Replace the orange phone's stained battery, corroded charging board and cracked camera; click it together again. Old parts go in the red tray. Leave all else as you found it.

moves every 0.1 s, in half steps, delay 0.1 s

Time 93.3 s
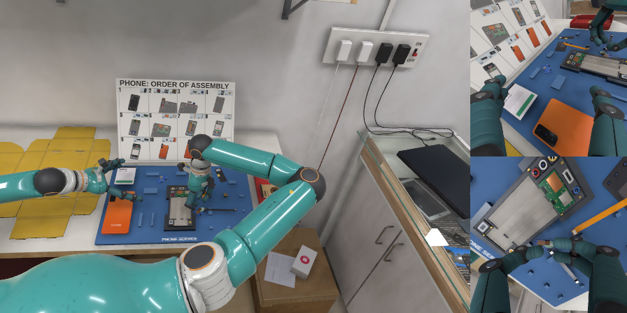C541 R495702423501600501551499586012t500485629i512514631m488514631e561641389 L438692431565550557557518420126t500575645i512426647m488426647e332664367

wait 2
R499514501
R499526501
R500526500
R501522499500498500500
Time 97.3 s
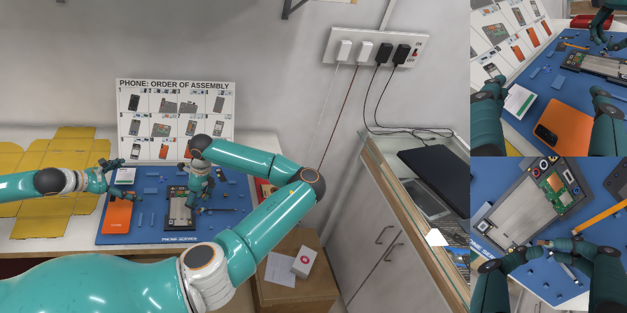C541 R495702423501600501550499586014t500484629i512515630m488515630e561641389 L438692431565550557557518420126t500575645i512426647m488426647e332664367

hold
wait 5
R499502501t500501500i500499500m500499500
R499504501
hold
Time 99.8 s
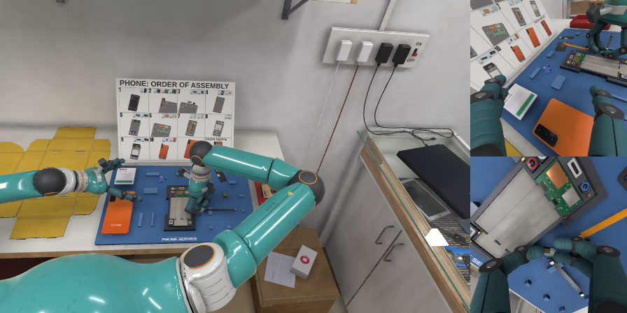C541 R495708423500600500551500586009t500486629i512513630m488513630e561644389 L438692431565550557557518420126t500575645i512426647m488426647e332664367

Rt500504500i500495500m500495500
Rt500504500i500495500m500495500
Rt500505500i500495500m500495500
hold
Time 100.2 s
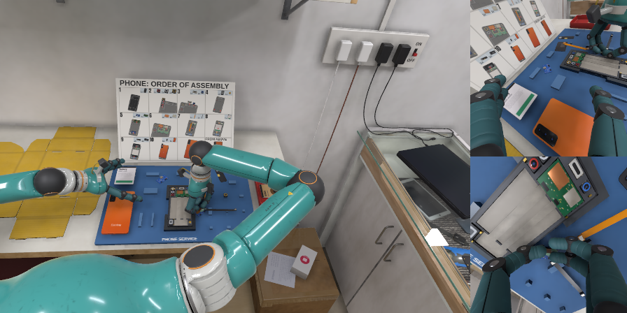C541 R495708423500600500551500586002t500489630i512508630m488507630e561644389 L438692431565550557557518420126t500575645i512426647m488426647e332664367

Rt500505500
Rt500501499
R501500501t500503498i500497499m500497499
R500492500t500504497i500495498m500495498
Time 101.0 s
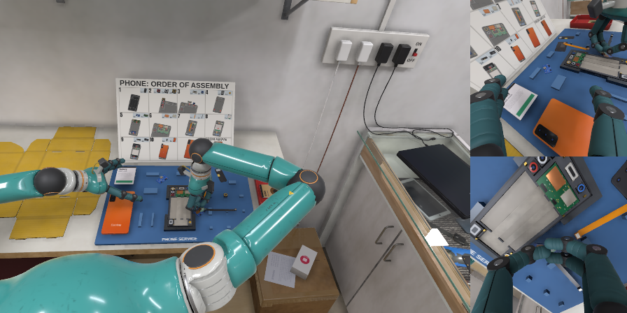C541 R495705423500600500551499586000t500494628i512503630m488503630e562642389 L438692431565550557557518420126t500575645i512426647m488426647e332664367

R500486500
hold
hold
hold
hold
R500500500
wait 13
Rt500500499i500501500m500501500
Rt500496500i500505500m500505500
Rt500492501i500510500m500510500
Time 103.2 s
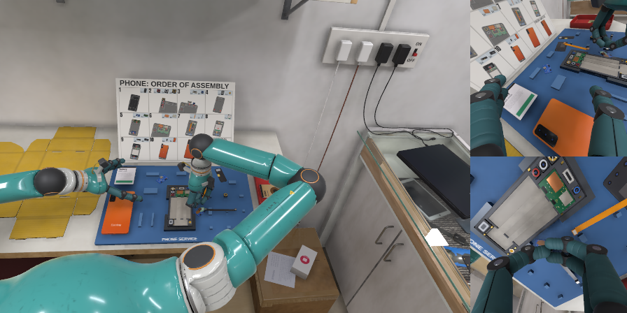C541 R495702423501600500551500586000t500493629i512504631m488504631e561641389 L438692431565550557557518420126t500575645i512426647m488426647e332664367

Rt500491501i500511500m500511500
hold
Ri500504500
hold
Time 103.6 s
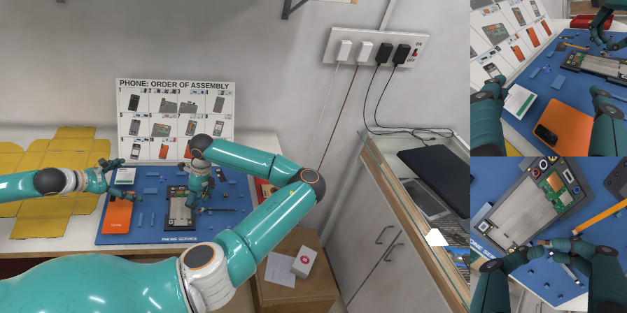C541 R495702423501600500551500586013t500484630i512514630m488514630e561641389 L438692431565550557557518420126t500575645i512426647m488426647e332664367

hold
hold
R500498500
R500496500
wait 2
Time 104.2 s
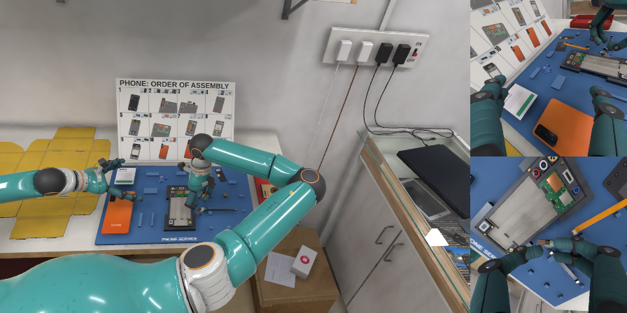C541 R495702423501600500551499586014t500484630i512515630m488515630e561641389 L438692431565550557557518420126t500575645i512426647m488426647e332664367

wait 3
R500504500t500501500i500499500m500499500
R500506500501498499500
hold
hold
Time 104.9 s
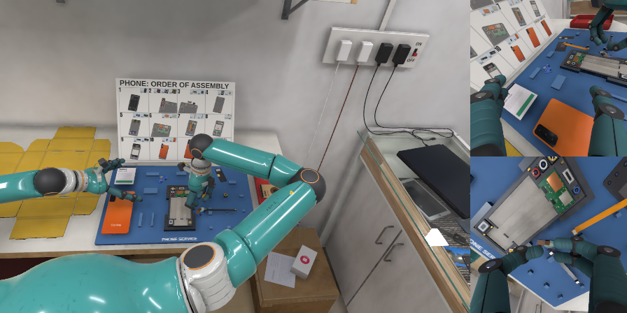C541 R495702423501600501551499586013t500484630i512514630m488515630e561641389 L438692431565550557557518420126t500575645i512426647m488426647e332664367

hold
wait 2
R500512503500502500500
R500526503500504500500
R500528500500504500500
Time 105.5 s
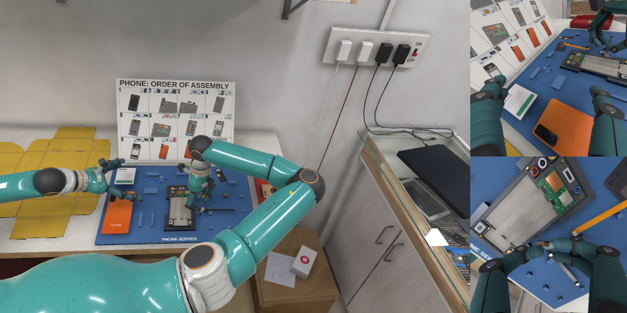C541 R495705423501600501552499586013t500485630i512514630m488514630e561643389 L438692431565550557557518420126t500575645i512426647m488426647e332664367

R500522500500504500500
R500516500
R500510500e500498500
R500508500e501494499
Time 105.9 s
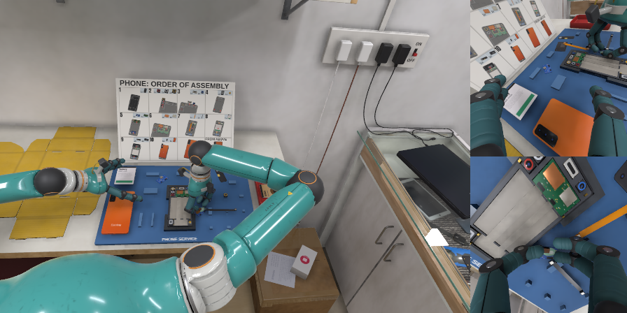C541 R495708423501600501553499585012t500485629i512514630m488514630e561643390 L438692431565550557557518420126t500575645i512426647m488426647e332664367

hold
hold
Rt500504500i500495500m500495500
R501506501t500504501
Ri500495500m500495500
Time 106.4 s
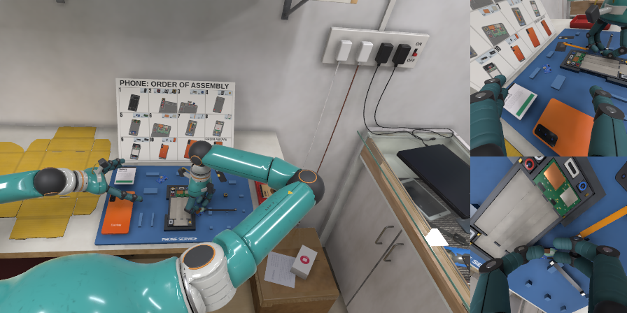C541 R495708423501600500553499585011t500486629i512513630m488513630e561643389 L438692431565550557557518420126t500575645i512426647m488426647e332664367

Rt500504500i500495500m500495500
Rt500504500i500495500m500495500
Rt500505500i500495500m500495500
Ri500497500
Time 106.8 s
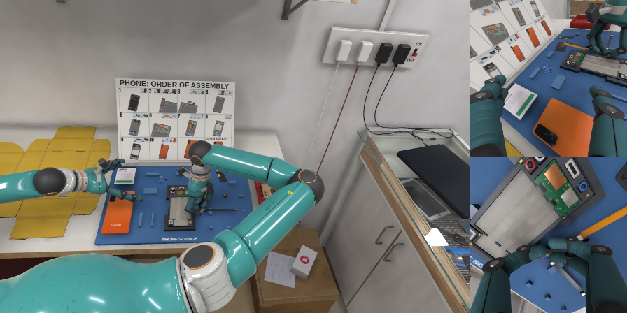C541 R495708423501600500553499585000t500490629i512506631m488506631e561643389 L438692431565550557557518420126t500575645i512426647m488426647e332664367

Rt500505500
R501502501t500501499i500499499m500499499
R500496500t500502498i500497498m500497498
R500488500t500504497i500496498m500496498
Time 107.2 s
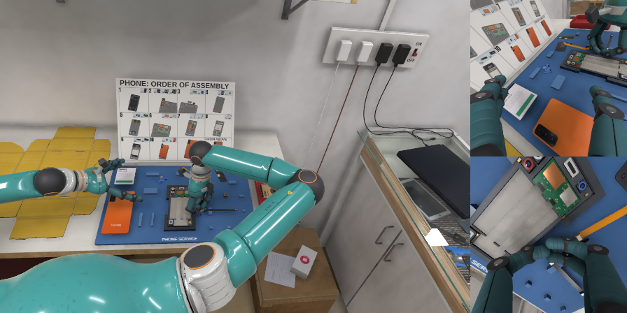C541 R496708423501600500553499585000t500493629i512504631m488504631e561643389 L438692431565550557557518420126t500575645i512426647m488426647e332664367

R500480500i500496498m500496498
R500476500t500501500i500499500m500499500
R500474500t500499500
R500480500
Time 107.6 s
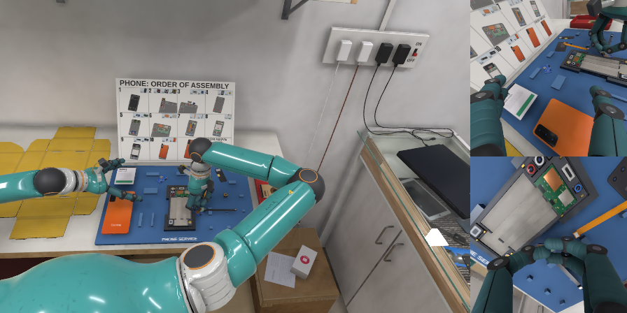C541 R495704423501600501553499585000t500494628i512503630m488503630e561641389 L438692431565550557557518420126t500575645i512426647m488426647e332664367

R500490500t500501500
Rt500501500
hold
hold
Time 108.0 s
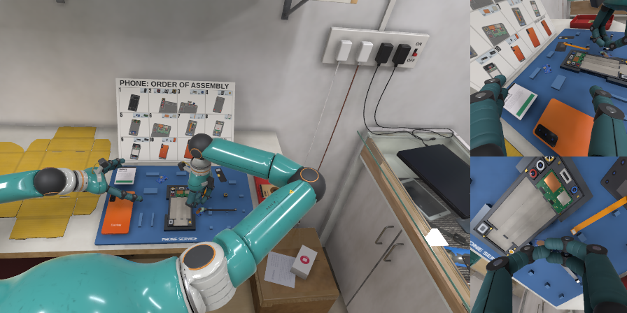C541 R496702423501600501553499585000t500493629i512503630m488503630e561641389 L438692431565550557557518420126t500575645i512426647m488426647e332664367

hold
Rt500500499i500501500m500501500
Rt500496500i500505500m500505500
Rt500492501i500510501m500510501
Rt500492501i500511501m500511501
hold
Ri500504500m500504500
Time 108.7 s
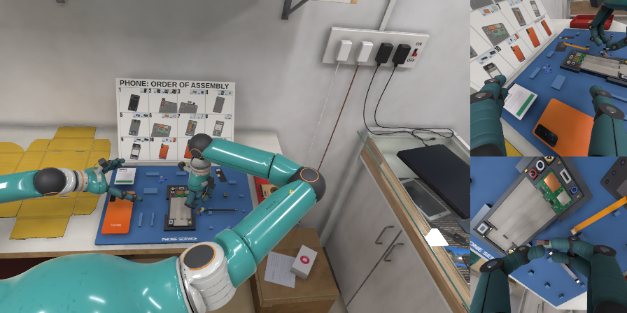C541 R495702423501600501553499585011t500485630i512514631m488513631e561641389 L438692431565550557557518420126t500575645i512426647m488426647e332664367

Rt500499500
hold
hold
hold
R500498500
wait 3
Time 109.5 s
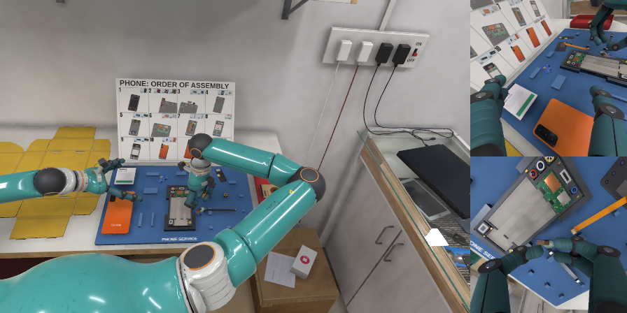C541 R495702423501600501553499585014t500484630i512515631m488515631e561641389 L438692431565550557557518420126t500575645i512426647m488426647e332664367

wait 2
R494488506500506500500
R486478511500516500500
R467484524500534500500
R449496539500552500500
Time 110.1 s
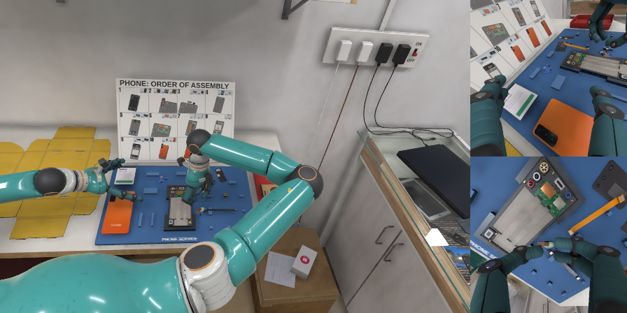C541 R492699426501600501564499576014t500484630i512515631m488515631e558641392 L438692431565550557557518420126t500575645i512426647m488426647e332664367

R438500548500564500500
R436500549500568500500
R443502545500564500500
R449504539500554500500e446502531
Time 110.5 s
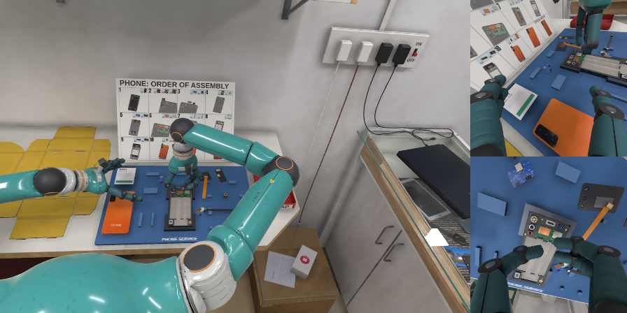C541 R480699435502600500591499542014t500484630i512515631m488515631e547643401 L438692431565550557557518420126t500575645i512426647m488426647e332664367

R462508530501532501500
R474508520
R487506510
hold
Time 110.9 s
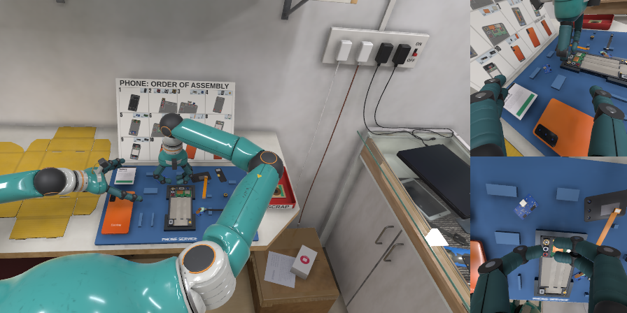C541 R473700441501600500597499523014t500484630i512515631m488515631e538644406 L438692431565550557557518420126t500575645i512426647m488426647e332664367

hold
hold
hold
R500512500
R500524500501498499500
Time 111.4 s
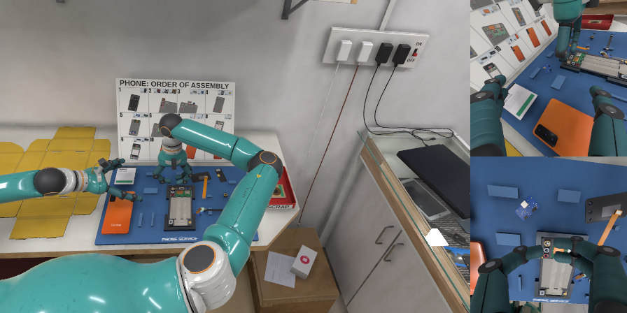C541 R472701441501600500597499524014t500484630i512515631m488515631e538645406 L438692431565550557557518420126t500575645i512426647m488426647e332664367

R500528500
R500522500
R500518500
R499512499
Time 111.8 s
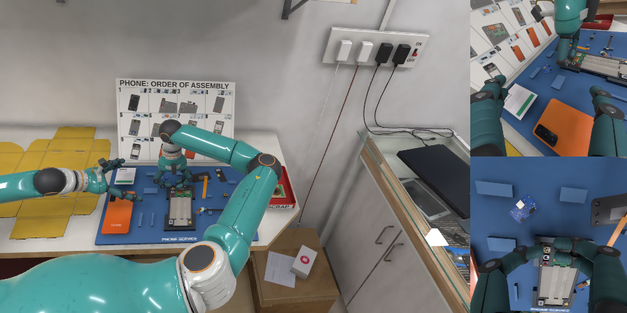C541 R473706441502600501597498525014t500484630i512515631m488515631e537647406 L438692431565550557557518420126t500575645i512426647m488426647e332664367

R500506500
hold
hold
Rt500505500i500496500m500496501
Rt500506500i500495500
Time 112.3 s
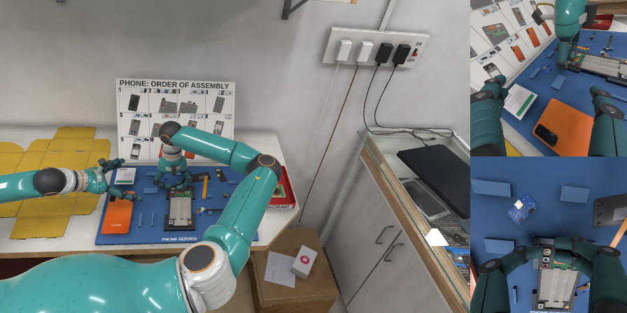C541 R473707441502600501597498525012t500485630i512514631m488514630e537648406 L438692431565550557557518420126t500575645i512426647m488426647e332664367

Rt500502500i500495500m500496501
Rt500499499i500495500m500495500
Ri500495500m500495500
Ri500495499m500495500
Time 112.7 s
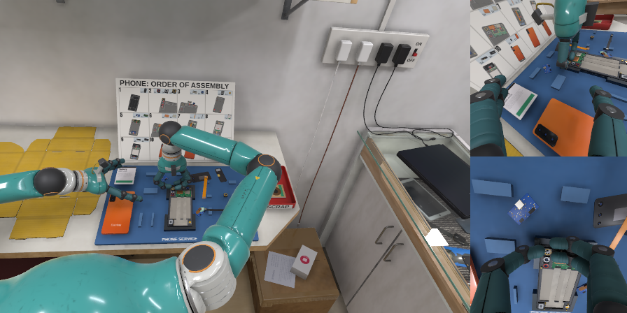C541 R473707441502600501597498525006t500485630i512508631m488510630e537648406 L438692431565550557557518420126t500575645i512426647m488426647e332664367

Rt500503499i500499499m500500499
R499502499t500506497i500499498m500499499
Rt500508496i500498498m500497498
hold
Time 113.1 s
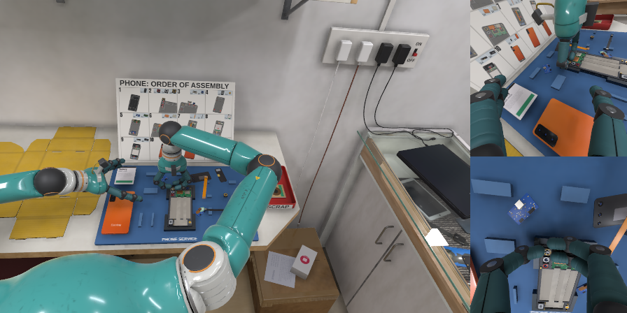C541 R472707441502600501597498525004t500486630i512505629m488510630e537648406 L438692431565550557557518420126t500575645i512426647m488426647e332664367

Ri500497499m500494498
Rt500507496m500493497
hold
R503500500
R503496500
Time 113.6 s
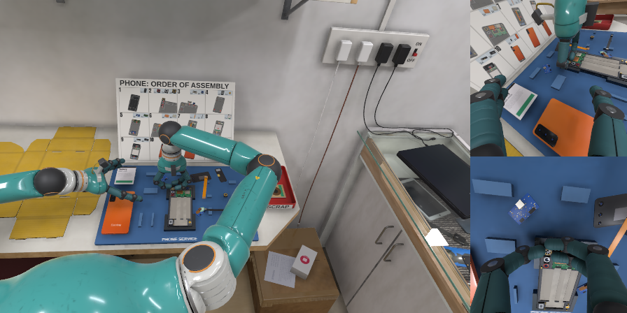C541 R472707441502600501597498525003t500487630i512503628m488511631e537648406 L438692431565550557557518420126t500575645i512426647m488426647e332664367

R500492500
R501490501
R501484501
R500478500t500507497i500499500m500491496
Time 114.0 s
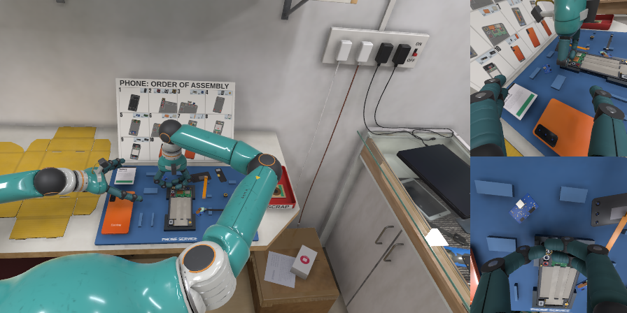C541 R473705441502600501597498525002t500488629i512503628m488511632e537647406 L438692431565550557557518420126t500575645i512426647m488426647e332664367

R500476500
R500480500
R500488500m500489494
hold
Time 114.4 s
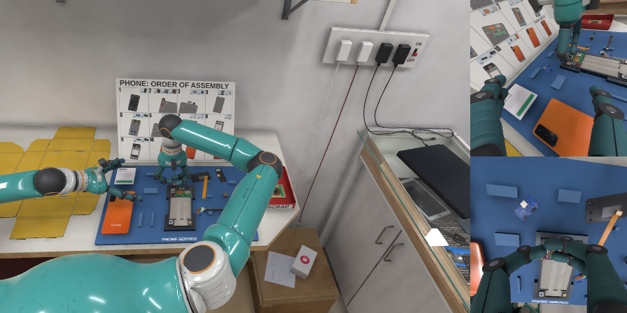C541 R473700441502600501597498525001t500489630i512502628m488512633e537645406 L438692431565550557557518420126t500575645i512426647m488426647e332664367

hold
hold
hold
R503480500 L483492503
R511464503500498500500 L460484506
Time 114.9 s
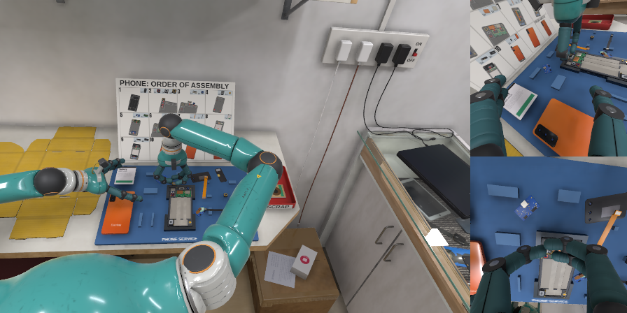C541 R473699441502600501597498525001t500489630i512502628m488512633e538644406 L437692431565550557557518420126t500575645i512426647m488426647e331663366

R541470510500490500500 L438476508
R572488519499484499500t500505497m500488492 L425472510
R590498523500480500500e554492469 L415466514
R598500524500478500500e557490463 L408464515499502501500
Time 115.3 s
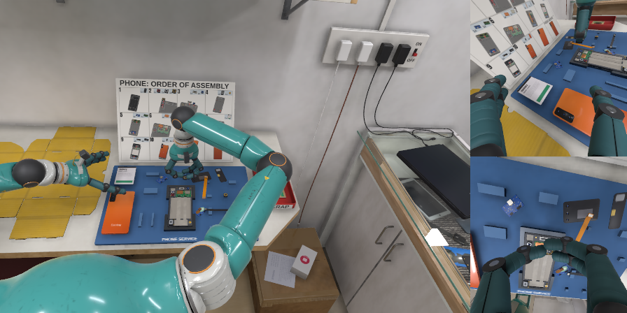C541 R486695445502600501594498535001t500488630i512502628m488512632e546642401 L421686433565550557557518420126t500575645i512426647m488426647e322652356

R600500524500478500500e550488465 L405462515
R599500526500478500500 L407464514
R599502526500476500500 L415468514
R600502524499476499500 L425472513
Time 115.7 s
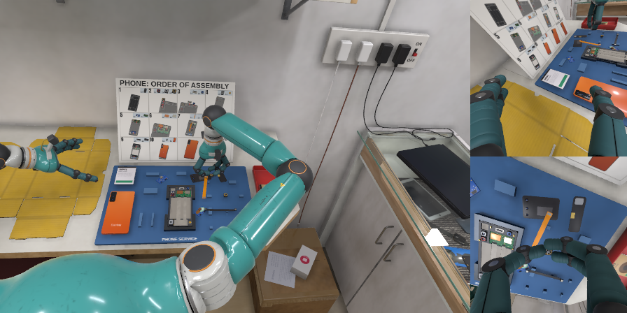C541 R506695449501600500587499548002t500487631i512502628m488511631e554640395 L402679436565550557556518419126t500575645i512426647m488426647e317645347

R600500524500478497500 L445478507
R599500526501478499500 L462486504
R599500526500478500500 L480492503
R600500524500478500500m500490494
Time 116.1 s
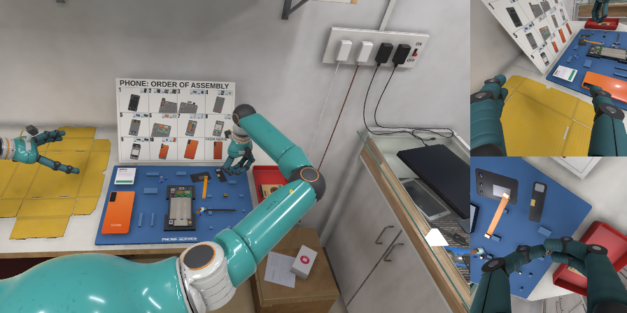C541 R531695455501600500576499564002t500487631i512502628m488511631e562640388 L391674438565551556556518419126t500575645i512426647m488426647e314645341

R599500523500478500500
R593500523501478499500
R576508520501482499500
R561516516500486500500e499500501
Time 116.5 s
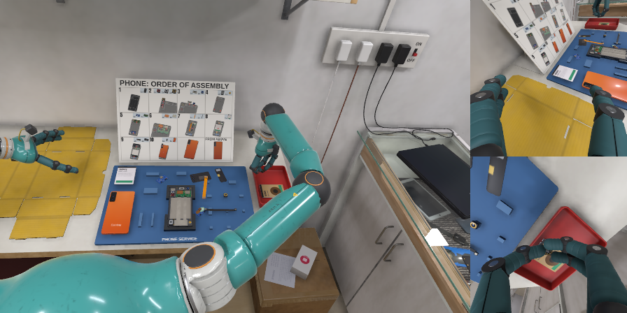C541 R549695459501600500567499574002t500487631i512502628m488511631e564641386 L391674438565551556556518419126t500575645i512426647m488426647e314645341

R541524510e499504501
R524524507
R511518503500500497500 L500500500
hold
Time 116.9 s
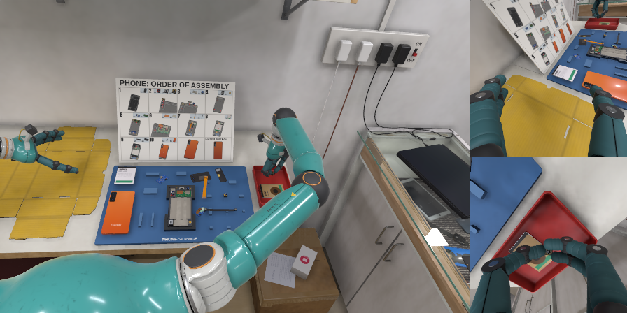C541 R557700461501600500563500578002t500487631i512502628m488511631e563642387 L391674438565551556556518419126t500575645i512426647m488426647e314645341

hold
hold
hold
R500512500t500506497i500501501m500492496
R499522499t500505497
